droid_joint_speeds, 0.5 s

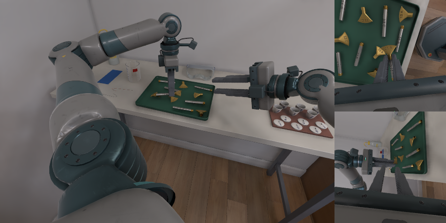R joints 81 -12 -75 74 -68 43 52, 475 433 165, -30 88 -37, 12 -35 -93, 30. L joints 100 96 -86 112 99 -102 -7, 382 594 70, 0 -8 -100, -40 -91 7, 12. Torso joints 586. Camera 93 79 470, 35 67 -65, 89 -46 0

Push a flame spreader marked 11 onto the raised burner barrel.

[0.00, 0.00, 0.00, 0.00, 0.00, 0.00, 0.00, 0.77, -0.06, 0.17, -0.14, 0.13, -0.18, 0.15, -0.21, 1.00, -0.001]
